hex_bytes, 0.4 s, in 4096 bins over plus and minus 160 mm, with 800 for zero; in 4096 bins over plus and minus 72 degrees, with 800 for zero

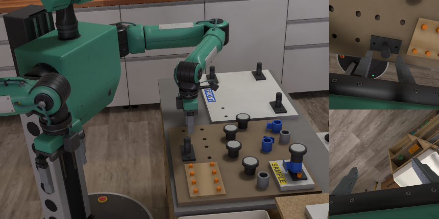R -262 612 828, 0 100 0, 46 0 89, 110. L 47 811 1347, -1 100 0, 6 0 -100, 48. Base. Camera 942, -3 48 88, 100 5 0

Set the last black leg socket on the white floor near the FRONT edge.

800800800800800800000786848882800800800908800800800
